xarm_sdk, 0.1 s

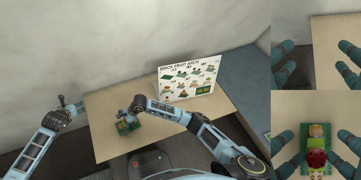R 405 114 914, -9 46 -88, 98 19 0, 62, tips 19 -40 131, 19 39 131, -19 24 129, -19 -23 129. L 523 361 1018, 57 0 -82, 0 -100 0, 63, tips 19 40 131, 19 -40 131, -19 -40 131, -19 40 131. Base. Camera 205 72 1708, 44 -8 -89, -24 -97 -3
right.set_servo_cartesian([404.8, 114.4, 914.1, -180.0, -28.0, 100.9])
right.set_gripper_position(474)
right.move_thumb(18.6, -39.5, 130.9)
right.move_index(18.6, 38.9, 131.3)
right.move_middle(-18.6, 23.7, 128.8)
right.move_ring(-18.6, -22.6, 128.6)
left.set_servo_cartesian([523.3, 361.1, 1018.1, 179.8, -34.6, -0.1])
left.set_gripper_position(482)
left.move_thumb(18.6, 39.9, 130.9)
left.move_index(18.6, -39.6, 130.9)
left.move_middle(-18.6, -40.0, 131.1)
left.move_ring(-18.6, 39.9, 130.9)
base.move(0.0, 0.0, 0.0)

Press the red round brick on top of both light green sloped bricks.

right.set_servo_cartesian([404.0, 114.2, 924.3, -180.1, -28.0, 101.0])
right.set_gripper_position(487)
right.move_thumb(18.6, -40.1, 130.9)
right.move_index(18.6, 39.9, 131.2)
right.move_middle(-18.6, 33.7, 130.3)
right.move_ring(-18.6, -31.7, 129.6)
left.set_servo_cartesian([522.7, 360.9, 1018.6, 179.9, -34.6, -0.1])
left.set_gripper_position(485)
left.move_thumb(18.6, 40.1, 130.9)
left.move_index(18.6, -39.9, 130.9)
left.move_middle(-18.6, -39.6, 130.9)
base.move(0.2, 0.1, 0.0)
